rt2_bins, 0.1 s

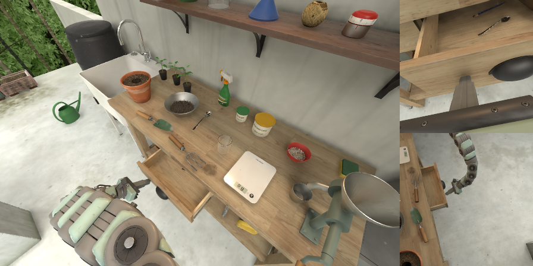R 478 445 48, 73 -19 -66, -26 -97 0, 0. Base. Camera 289 34 878, 58 29 -77, 45 -90 0

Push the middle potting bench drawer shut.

0 128 128 128 128 128 128 243 128 128 128
